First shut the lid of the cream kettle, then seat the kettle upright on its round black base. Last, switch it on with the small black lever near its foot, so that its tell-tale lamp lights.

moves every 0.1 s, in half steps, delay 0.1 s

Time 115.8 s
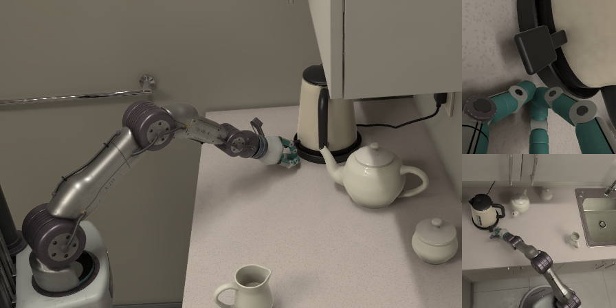C533 R521723582567558547573458447000t500491624i501500621m492505626e443661527

R501498498500500500500t500506497i498499499m510495495
hold
hold
R501502504502500499500t500505497
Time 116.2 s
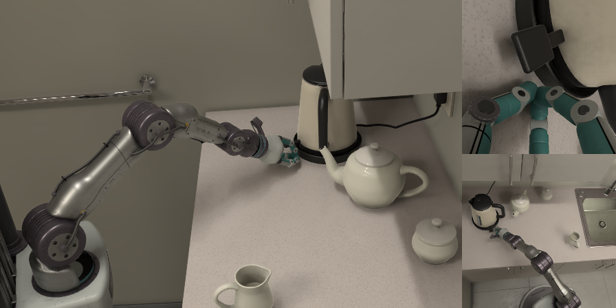C533 R521723582567558547573458447000t500492624i501501622m493504625e443661528

R506506513504500499500m508495495
R510508516504500499500
R512506513504500499500t500505497
R511500511503500497500
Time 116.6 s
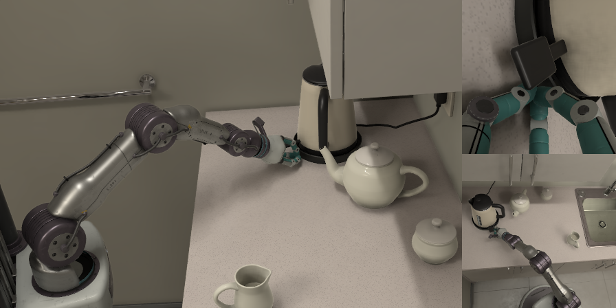C533 R523724586567556548573459446000t500491624i501501621m493504625e444664529

R513500509503500497500i499499499
R515498509505500495500t500504498m507496496
R519500509504500493500
R524498514506500492500
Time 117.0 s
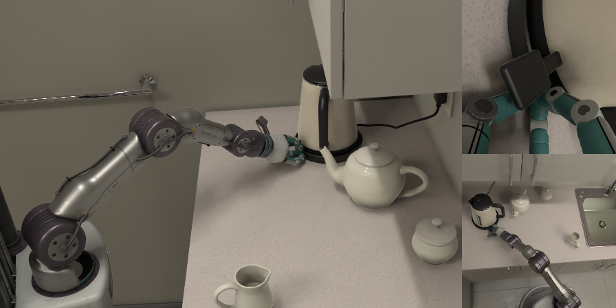C533 R526725588569553549572458445000t500491624i501500621m493504625e445667530

R527498516506500492500
R527498516506500492500
R527500516506500490500i500500499
R527498516506500490500m507496496
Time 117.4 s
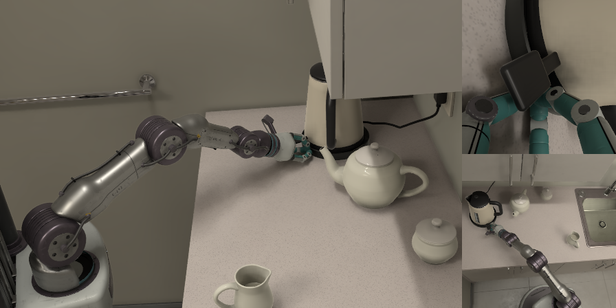C533 R532725592572547551569456443000t500491624i501501621m493504625e448675532

R524498514506500490500
R524498514508500492500t500503498
R524498514508500492500
R524498514506500492500
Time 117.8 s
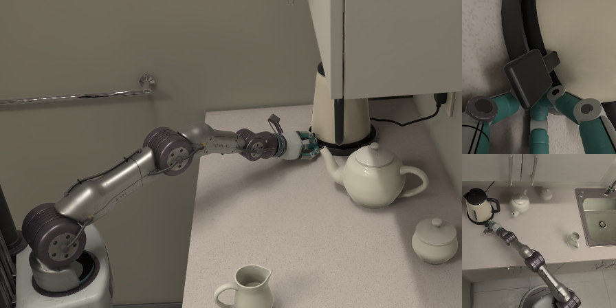C533 R537725595575541553567455441000t500491623i502501620m493504625e450684533

R520498513506500492500m506496496
R512498507
hold
hold
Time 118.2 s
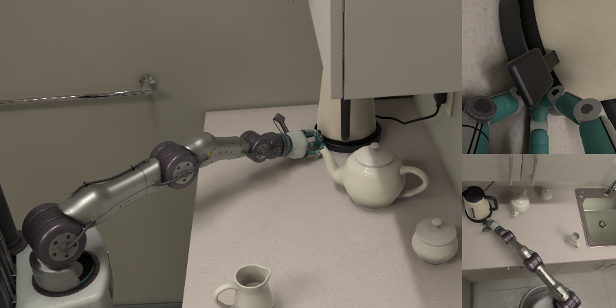C533 R540725598576537554565454440000t500491623i502501620m493504624e451692534

R499496496499500498500
hold
hold
R487494489500500500500
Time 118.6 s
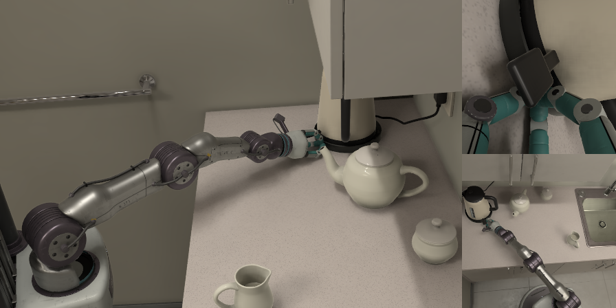C533 R540725597576537554565454440000t500491623i502501620m493504624e451691534

R476492479499500502500m506497497
R464492474497500505500
R464488474495500505500
R469472483495498505500t500503498
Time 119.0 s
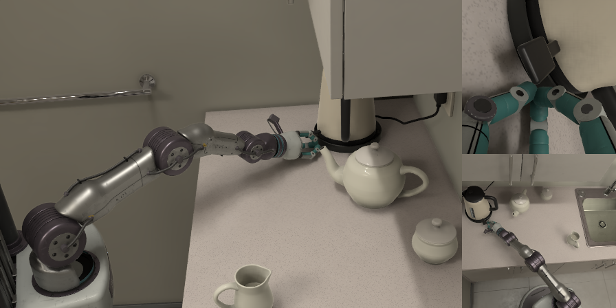C533 R534723594575539553566454441000t500491623i502501620m493504624e449678533

R476458496494498508500i500500499
R483448505494498508500
R488448509496498507500
R497462519497496505500t500501501i505503503m501500500
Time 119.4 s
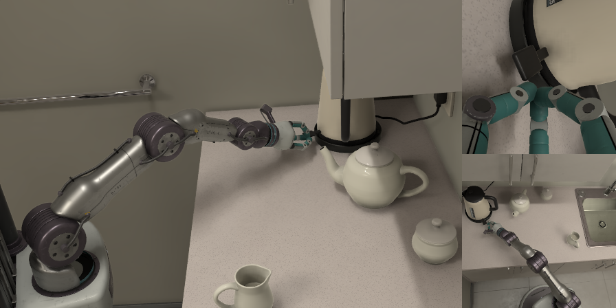C533 R531714594572545553569455444000t500491623i502501620m493504624e446670532

R506482530497496503500
R513496532499496502500t500502500
R512500530t500504499i501501501m501499499
R507500517500498500500m502499499
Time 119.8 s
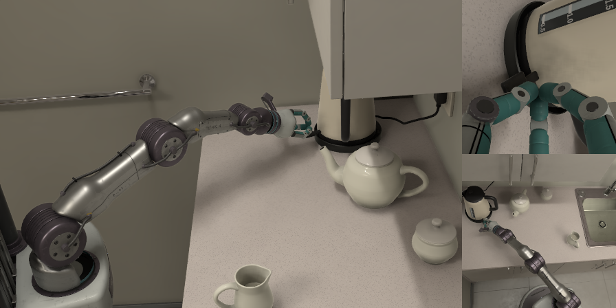C533 R532712601570547554572456446001t500493623i507504623m494504624e447679535

Ri499499500
R499496496500500500500t500505497i495497496m507496495
Rt500503498i497499498m505497497
Ri498499498
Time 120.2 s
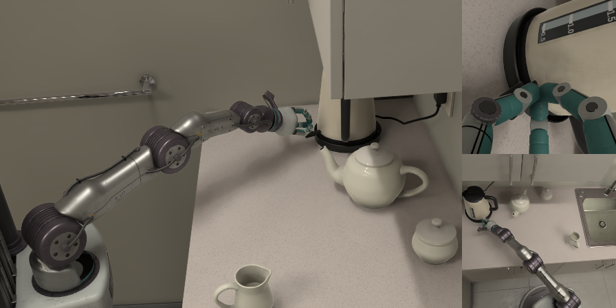C533 R533712602569548554572456446000t500494623i506503622m495503623e448682536

R499500496
R499510496
R498520494
R498524494
